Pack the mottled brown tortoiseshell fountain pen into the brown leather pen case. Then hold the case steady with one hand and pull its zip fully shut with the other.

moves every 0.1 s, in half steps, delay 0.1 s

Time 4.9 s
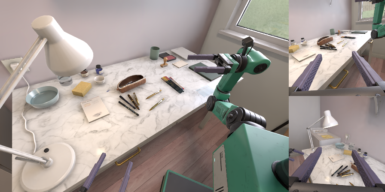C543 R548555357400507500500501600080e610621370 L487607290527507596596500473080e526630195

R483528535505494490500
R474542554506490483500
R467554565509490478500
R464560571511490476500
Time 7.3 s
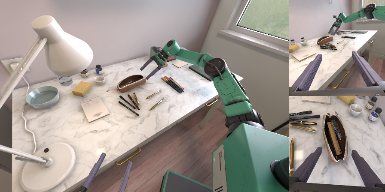C543 R507617426433571479459488590080e590573378 L487608290527507596596500473080e526630194

hold
R500498497
R499500499
R496516498
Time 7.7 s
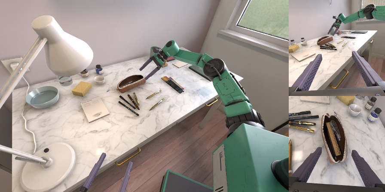C543 R506617426432571480460487591080e590573378 L487607290527507596596500473080e526630194

R492538500500502500500
R489550500500504500500
R489550500500504500500
R499538490497500497500
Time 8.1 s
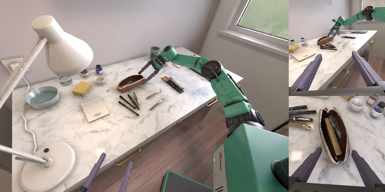C543 R504627426432571481462488592080e588577378 L487607290527507596596500473080e526630194

R509526478495492491500
R517514471493490490500
R518504472493490490500
R516500482495494494500
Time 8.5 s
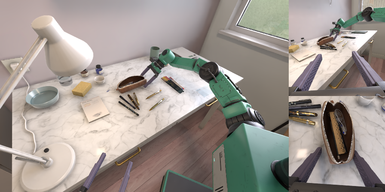C543 R507631421439574473455495589080e587577378 L487607290527507596596500473080e526630194

R509500492497498497500
R503498497
R500498497500500500460
R500498497500500500460
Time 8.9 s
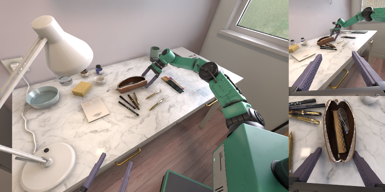C543 R507632421440575472454497589078e587577378 L487607290527507596596500473080e526630194

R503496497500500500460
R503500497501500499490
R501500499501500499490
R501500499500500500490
